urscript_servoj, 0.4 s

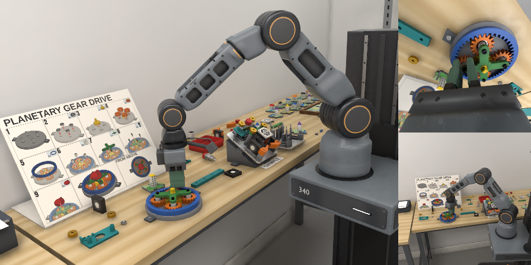R joints 30 33 97 -1 50 5, 476 -245 55, -1 -1 -100, 58 82 -1, 13. Torso joints 475. Base. Camera 1012 545 482, -59 -75 -29, -77 63 -7
servoj([0.5274, 0.5809, 1.6859, -0.0122, 0.8762, 0.0948])
rq_move(219)
set_torso([0.475])
set_base([0.000, 0.000, 0.0000])

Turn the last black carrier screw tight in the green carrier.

servoj([0.5578, 0.6365, 1.5892, -0.0050, 0.9200, 0.0593])
set_base([0.000, 0.000, 0.0039])
